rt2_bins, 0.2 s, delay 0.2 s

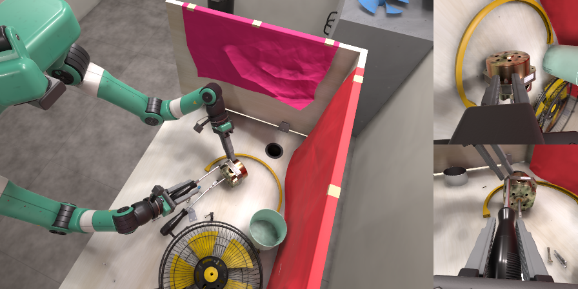R 426 92 838, 43 80 -41, 87 -48 -4, 30. L 506 256 838, 48 -39 -78, 68 -40 62, 18. Base. Camera 641 -187 1714, -20 46 -86, 92 39 0

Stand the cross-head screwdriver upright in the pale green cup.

0 128 128 128 129 128 128 189 110 99 133 113 114 123 172 128 128 128
